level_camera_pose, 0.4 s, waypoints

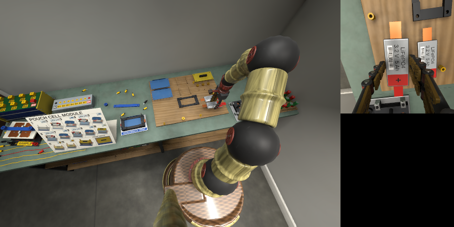R 342 863 517, 0 100 1, -12 -1 99, 54. Camera 943, 0 89 45, 100 0 0
R585716379500600501488499599054

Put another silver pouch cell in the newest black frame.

R548701371500600500486500599050
